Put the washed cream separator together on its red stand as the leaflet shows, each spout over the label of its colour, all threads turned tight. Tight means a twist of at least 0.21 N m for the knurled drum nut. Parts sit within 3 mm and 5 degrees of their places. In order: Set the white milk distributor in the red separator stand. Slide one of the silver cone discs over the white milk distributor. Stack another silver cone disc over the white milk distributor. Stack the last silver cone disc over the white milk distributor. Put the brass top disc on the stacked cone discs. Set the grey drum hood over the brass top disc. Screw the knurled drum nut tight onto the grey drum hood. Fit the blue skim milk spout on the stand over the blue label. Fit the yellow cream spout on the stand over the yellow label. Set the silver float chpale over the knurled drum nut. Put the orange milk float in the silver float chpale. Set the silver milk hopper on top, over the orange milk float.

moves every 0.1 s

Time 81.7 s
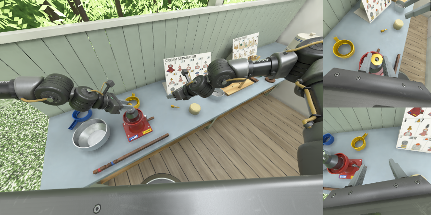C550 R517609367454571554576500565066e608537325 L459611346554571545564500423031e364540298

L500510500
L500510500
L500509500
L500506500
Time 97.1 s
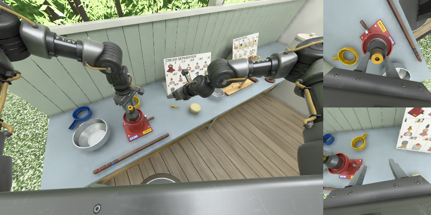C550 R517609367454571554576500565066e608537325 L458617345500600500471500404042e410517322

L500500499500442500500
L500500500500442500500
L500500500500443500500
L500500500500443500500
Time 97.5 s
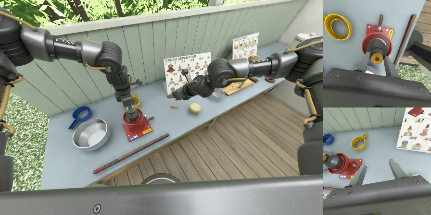C550 R517609367454571554576500565066e608537325 L458617345500600500551500414042e408520322

L500500500500443500500e497506501
L500500500500442500500
L500499500500442500500
L500500499500442500500
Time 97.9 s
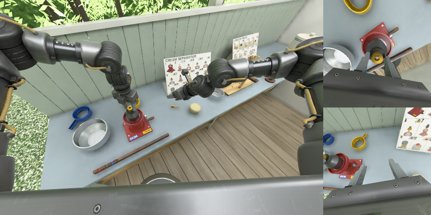C550 R517609367454571554576500565066e608537326 L458617345500600500598499478042e406524323

L500500500500443500500
L500500500500442501500e501497500
L500500500500443501500e504493500
L500500499500444500500
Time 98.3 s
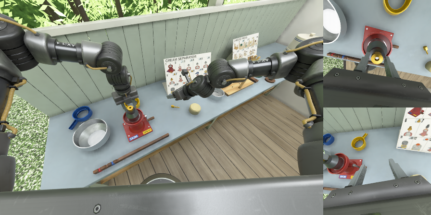C550 R517610367454571554576500565066e608538325 L458617345500600500582500557042e406524323

L500500499500443500500e499502500
L500500500500443500500e502495499
L500500500500443500500
L500499500500442500500
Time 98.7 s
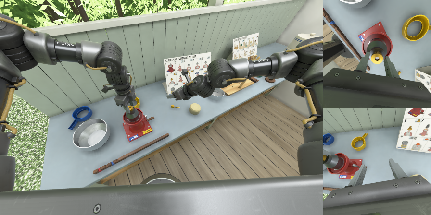C550 R517609367454571554576500565066e608537325 L458617345500600500514500599042e406524323

L500500500500443500500e500500500
L500500500500443500500e501494499
L500500499500443500500
L500500499500443500500e498505501
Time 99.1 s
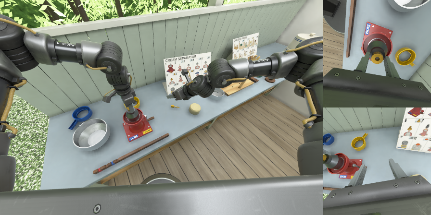C550 R517609367454571554576500565066e608537326 L458617345500600500438500578042e406525323

L500500500500443500500e500499500
L500500500500443500500e500496499
L500500500500455500500
L500499500500477500500
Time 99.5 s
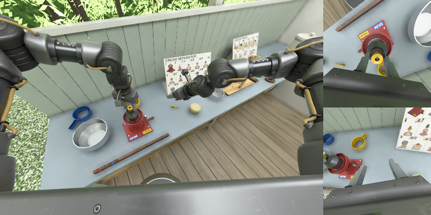C550 R517609367454571554576500565066e608537325 L458617345500600500402500520042e406525323

L500499500500493500500
L500500500
hold
L500500500500500500460
L500500500500500500460
L500500500500500499460
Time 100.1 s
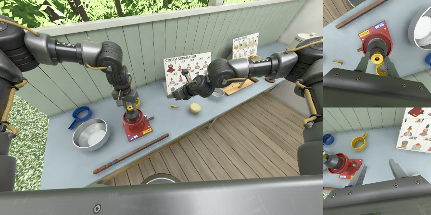C550 R517609367454571554576500565066e608537325 L458617345500600500402500517042e406525323

hold
hold
hold
L500500499500500501461
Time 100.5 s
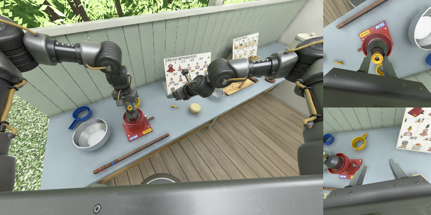C550 R517609367454571554576500565066e608537325 L458617345500600500402500518032e405525323

hold
L500500499500513500500
L500500499500534500500
L500500499500550500500e504491499
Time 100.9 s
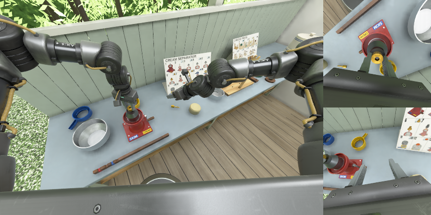C550 R517609367454571554576500565066e608537325 L458617345500600500407500537031e406525323

L500500499500557500500
L500500499500558500500
L500500499500558500500e504490498
L500500500500558500500
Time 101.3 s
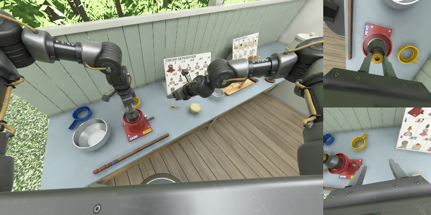C550 R517609367454571554576500565066e608537325 L458617345500600500463500593031e407521322

L500500500500558500500
L500500500500558500500
L500500500500558500500e506489498
L500500500500557500500
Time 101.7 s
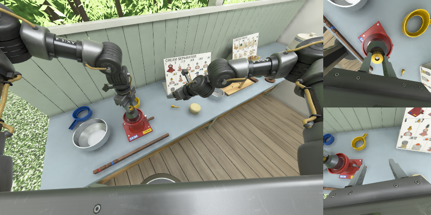C550 R517609367454571554576500565066e608537325 L458617345500600500544500590031e409517322

L500500500500557500500
L500500500500558500500
L500500500500558500500
L500500500500557500500e501499500
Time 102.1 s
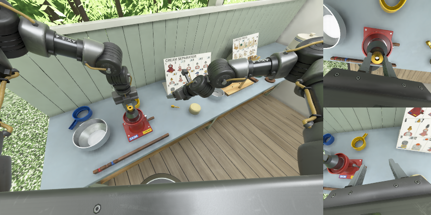C550 R517609367454571554576500565066e608537326 L458617345500600500596500529031e411514321

L500500500500557500500
L500500500500557500500
L500500500500557500500e499501500
L500500500500558500500
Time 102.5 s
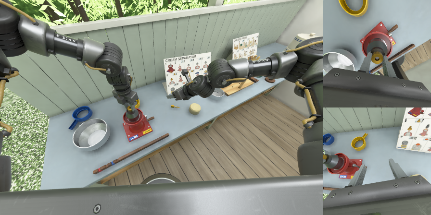C550 R517609367454571554576500565066e608537326 L457617345500600500587500450031e411514321

L500500500500557500500e499500500
L500500500500557500500e497501500
L500500500500557500500
L500500500500557500500e500499500
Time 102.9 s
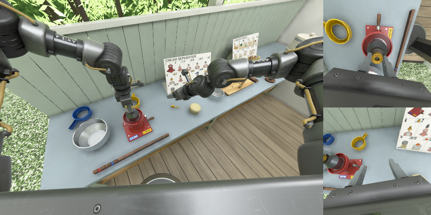C550 R517609367454571554576500565066e608537325 L458617345500600500523500403031e411514321

L500500500500558500500e499501500
L500500500500557500500
L500500500500558500500
L500500500500558500500
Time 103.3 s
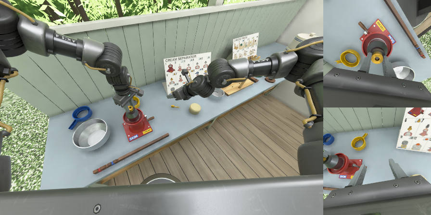C550 R517609367454571554576500565066e608537325 L458617345500600500444500417031e412513321

L500500499500558500500
L500500499500545500500
L500500499500523500500
hold
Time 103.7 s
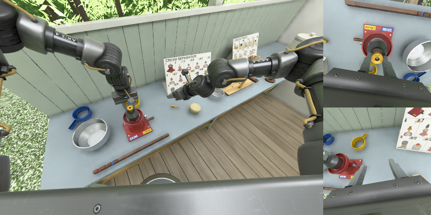C551 R517609367454571554576500565066e608537325 L458617345500600500406500465031e413511320

hold
L500500499500500500511
hold
hold
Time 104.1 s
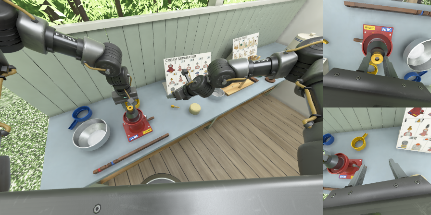C550 R517609367454571554576500565066e608537325 L458618345500600500406500465041e413511320

hold
L500500500500496500500
L500500501500477500500
L500500501500456500500e497504501
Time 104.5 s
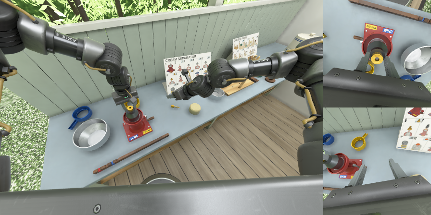C550 R517609367454571554576500565066e608537325 L458618345500600500416500446042e413512321

L500499500500444500500
L500499500500443500500
L500500500500442500500
L500500500500443500500
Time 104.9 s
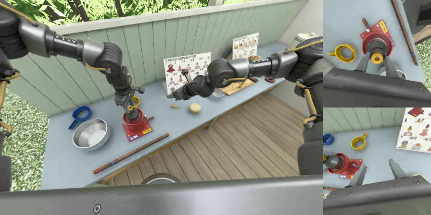C550 R517609367454571554576500565066e608537326 L458617345500600500481500402042e411515321

L500500500500443500500e496508502
L500500499500443500500
L500500499500443500500
L500500499500443500500
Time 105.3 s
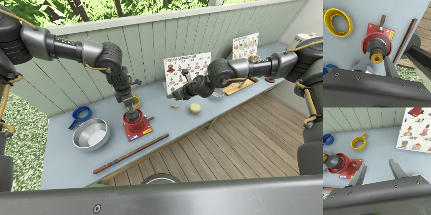C550 R517609367454571554576500565066e608537326 L457618345500600500559500419042e408519322

L500500500500442500500e497506501
L500500500500443500500
L500500500500443500500
L500500500500444500500
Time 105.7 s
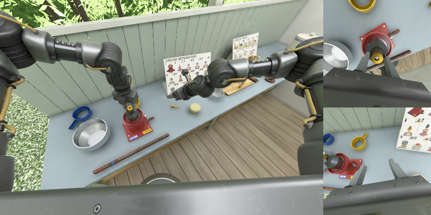C550 R517609367454571554576500565066e608537326 L457618345500600500599500488042e407522323

L500500500500442500500
L500500500500443500500e499506501
L500500500500443500500
L500500500500442501500e502496500
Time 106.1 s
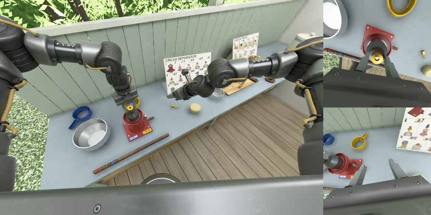C550 R517609367454571554576500565066e608537325 L458617345500600500576500565042e405525323

L500500499500443500500
L500499500500443500500e500500500
L500500499500442500500e500500500
L500500500500443500500e503497500
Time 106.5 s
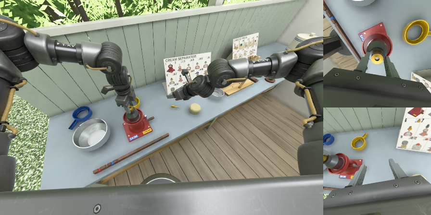C550 R517609367454571554576500565066e608537325 L458618345500600500505500600042e406525323

L500500500500442500500
L500500500500442500500e499505501
L500500500500443500500e501498500
L500500500500443500500e500495499
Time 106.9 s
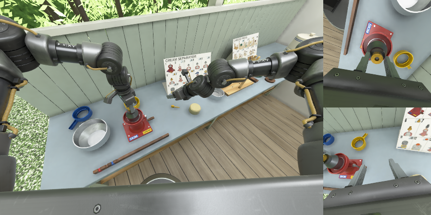C550 R517609367454571554576500565066e608537325 L458618345500600500430500571042e406525323

L500500499500443500500
L500500499500447500500
L500500500500466499500
L500500500500487500500
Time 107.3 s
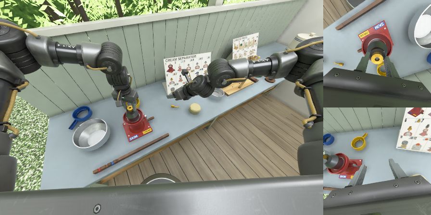C550 R517609367454571554576500565066e608537325 L458618345500600500402500519042e405527323

L500499500
L500499500500500500500
L500500500500500500460
L500500500500500500460
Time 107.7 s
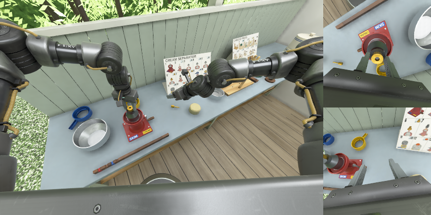C550 R517609367454571554576500565066e608537326 L458618345500600500402500518041e405527323

L500500500500500500460
L500500500500500500467
L500500500500504500500
L500500500500523500500e501494499
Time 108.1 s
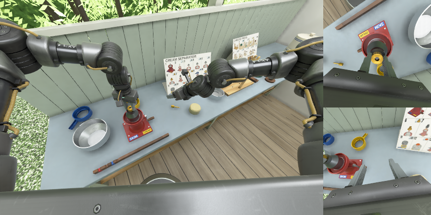C550 R517609367454571554576500565066e608537326 L458618345500600500403500523031e405527323

L500500500500543500500
L500500500500555500500
L500500500500557500500e502490498
L500500500500558500500
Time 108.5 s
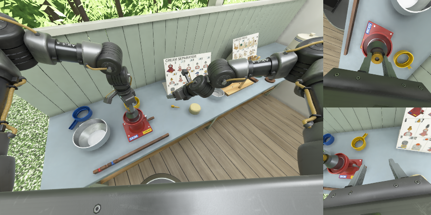C550 R517609367454571554576500565066e608537326 L458618345500600500446500584031e406524323

L500500500500557500500
L500500500500557500500e503490498
L500500500500557500500
L500500500500558500500
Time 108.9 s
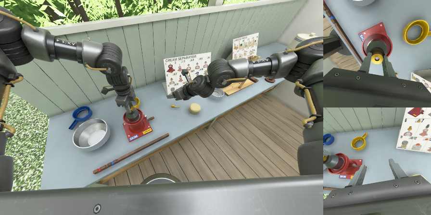C550 R517609367454571554576500565066e608537326 L458618345500600500526500597031e408520322

L500500500500557500500
L500500500500556500500e506490498
L500500499500556500500
L500500499500558500500
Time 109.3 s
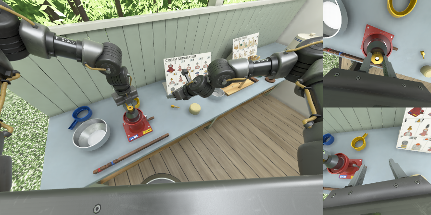C550 R517609367454571554576500565066e608537325 L457618345500600500588500548031e410516321

L500500499500558500500
L500500499500557500500
L500500499500558500500e503498500
L500500499500558500500
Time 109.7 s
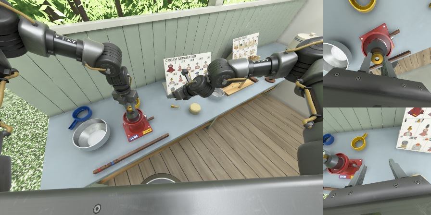C550 R517609367454571554576500565066e608537325 L458618345500600500595500469031e411514321

L500500499500557500500
L500500499500557500500e499502501
L500500499500558500500
L500500499500558500500e499503501
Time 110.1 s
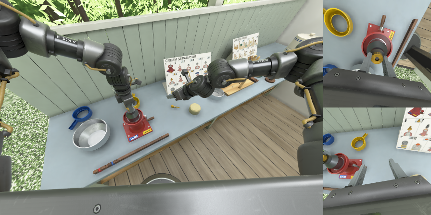C551 R517610367454571554576500565066e608537325 L458618345500600500541500409031e411514321

L500500500500557500500e498502500
L500500500500556500500
L500500500500557500500e500500500
L500500500500558500500e497501500
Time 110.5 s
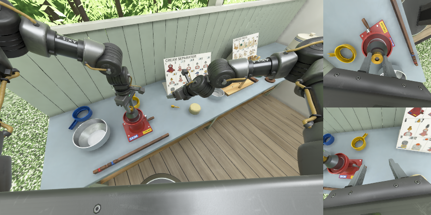C550 R517609367454571554576500565066e608537326 L458618345500600500463500407031e411514321

L500500500500557500500
L500500500500558500500
L500500500500553500500
L500500500500534500500
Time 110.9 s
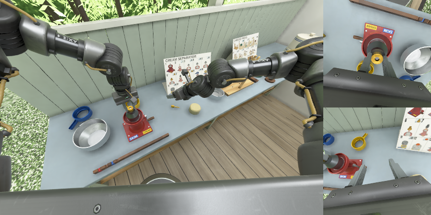C550 R517609367454571554576500565066e608537326 L458618345500600500408500460031e413513321

hold
L500500500500502500500
hold
L500500500500500500511
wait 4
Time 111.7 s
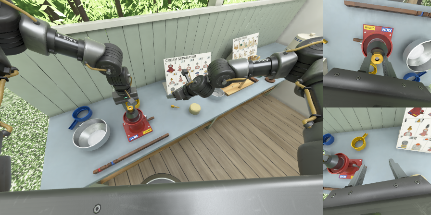C550 R517609367454571554576500565066e608537326 L458618345500600500407500464031e413513321

hold
hold
hold
L500500500500496500500
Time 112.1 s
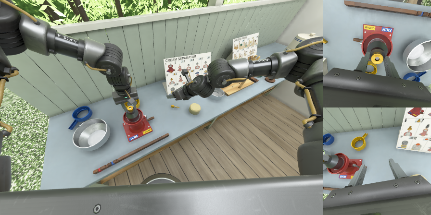C550 R517609367454571554576500565066e608537325 L458618345500600500407500464042e413513321

L500500500500477500500
L500500500500457500500
L499500500500446500500e494507501
L500499500501443500500
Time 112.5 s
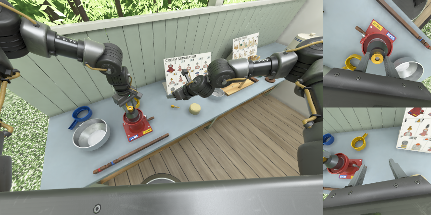C550 R517609367454571554576500565066e608537325 L458618345500600500444500417042e411515321

L500499499500443500500
L501500499500443500500
L500500500500443500500e495509502
L499500500500443500500
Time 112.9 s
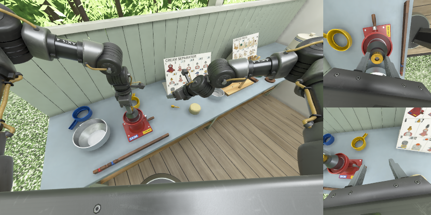C550 R517609367454571554576500565066e608537325 L458618345500600500522500403042e409519322

L500500500500442500500
L500500500500442500500e497507501
L500500499500443500500
L500500499500443500500
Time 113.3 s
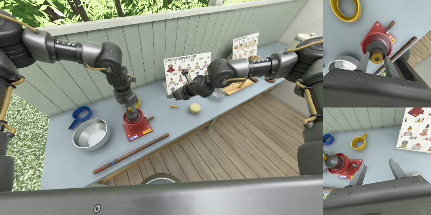C550 R517609367454571554576500565066e608537325 L458618345500600500587500450042e407522323

L500500500500443500500
L500500500500443500500e498506501
L500500500500442500500
L500500500500443501500e501501501
